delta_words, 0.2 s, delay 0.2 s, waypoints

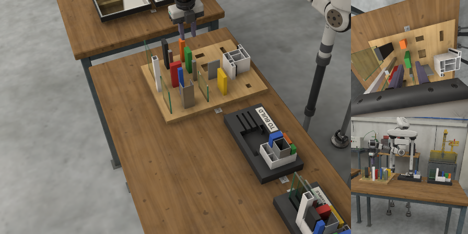R -32 917 1210, 0 100 0, 94 0 34, 31. Base. Camera 1071, -6 74 67, 100 8 0

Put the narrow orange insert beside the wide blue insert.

R left 24 down 32 away 44 tipaway 1 B500500500
